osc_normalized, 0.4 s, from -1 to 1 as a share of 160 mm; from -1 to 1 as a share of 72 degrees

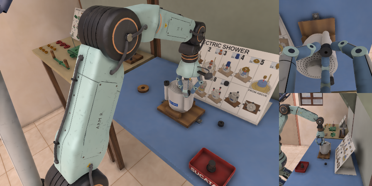R 490 -32 171, 0 0 -100, -71 71 0, 25, tips 0 -20 146, 18 10 146, -18 10 146. Camera -94 -310 658, 58 55 -60, 62 -77 -11

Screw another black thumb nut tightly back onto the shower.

[0.000, 0.000, 0.000, 0.000, 0.000, -0.233, 0.93, 0.000, 0.126, -0.070, -0.163, -0.090, -0.103, 0.164, -0.093, -0.102]
